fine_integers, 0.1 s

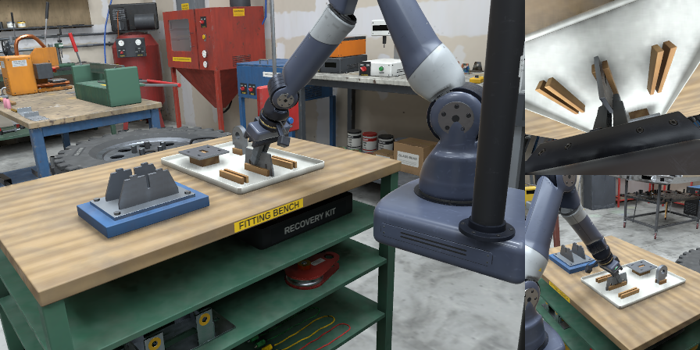R 566 85 42, 52 -6 -85, 12 99 0, 6. Base. Camera -311 961 393, 67 -68 -31, -72 -69 -5
56573,8480,4186,1522,25857,-454,585,0,0,0

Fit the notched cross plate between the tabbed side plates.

56571,8434,4592,1509,25848,-474,0,1,-8,-3
